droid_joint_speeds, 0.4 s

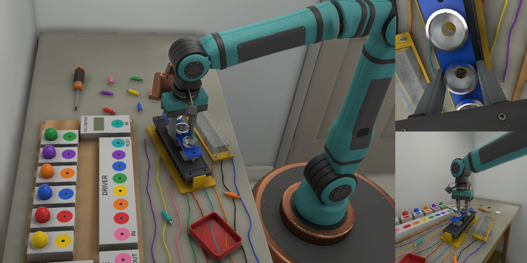R joints -9 -5 108 0 77 84, 591 87 92, 0 0 -100, 96 27 0, 40. Camera 772 1084 971, -17 -74 -65, -99 13 10

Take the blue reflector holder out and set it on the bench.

[0.29, -0.07, 0.03, 0.00, 0.04, -0.29, 0.73]
